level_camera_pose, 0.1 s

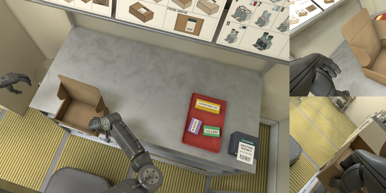R -220 1064 260, 1 100 -1, -98 1 18, 4, tips 14 28 105, 18 45 106, 4 43 104, -11 41 102, -23 39 92. L -532 878 408, 24 97 1, -69 17 -70, 39, tips 13 -14 104, 18 -65 105, 3 -66 106, -11 -66 103, -23 -68 92. Base. Camera 1829, 2 92 39, 100 -2 0
R445766315501600499402501518004t500500500i500500500m500500500r500500500l500500500 L367720352524597501431517430039t500500500i500500500m500500500r500500500l500500500 B500500500

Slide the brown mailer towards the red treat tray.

R445766315501600499402501518000t503532483i497480490m500493496r502495498l500499500 L367720352524597501431517430040l499500500 B501493504
